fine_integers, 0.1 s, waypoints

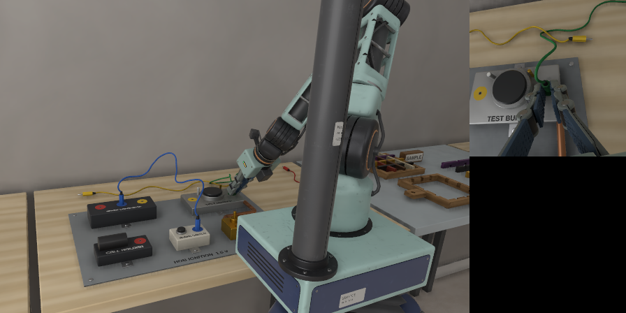R 490 -36 53, 64 9 -76, 17 -99 2, 11. Base. Camera -506 491 524, 84 -44 -31, -44 -89 6
48965,-3584,5339,-29024,-2595,-10704,1144,0,0,0

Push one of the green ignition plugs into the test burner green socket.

48965,-3584,5339,-29227,-2516,-10024,0,4,46,5
